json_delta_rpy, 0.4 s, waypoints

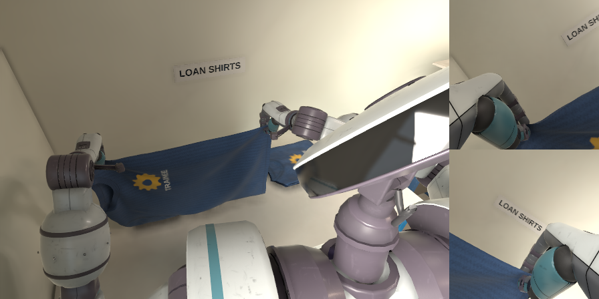R 681 -41 405, 47 10 -88, 86 18 48, 0, tips 20 51 151, 25 71 154, 5 70 154. L 569 518 404, 46 9 -88, -86 -17 -47, 0, tips 20 -53 151, 25 -72 154, 5 -67 153. Base. Camera -130 212 959, 78 -10 -62, -13 -99 -1

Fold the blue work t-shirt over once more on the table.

{"right": {"position": {"x": -9.5, "y": -1.8, "z": -4.1}, "rotation": {"roll": -0.4, "pitch": 0.7, "yaw": -0.4}, "thumb": {"thumb_x": 5.9, "thumb_y": 30.9, "thumb_z": -15.0}, "index": {"index_x": 4.0, "index_y": -23.2, "index_z": -10.4}, "middle": {"middle_x": 1.1, "middle_y": -10.9, "middle_z": -5.3}}, "left": {"position": {"x": -9.5, "y": -1.7, "z": -4.1}, "rotation": {"roll": -0.2, "pitch": 0.5, "yaw": 0.0}, "thumb": {"thumb_x": 6.0, "thumb_y": -30.9, "thumb_z": -15.1}, "index": {"index_x": 3.4, "index_y": 24.3, "index_z": -10.7}, "middle": {"middle_x": 1.7, "middle_y": 9.5, "middle_z": -4.4}}, "base": {"forward": 0.1, "left": 0.0, "turn_left": 0.0}}
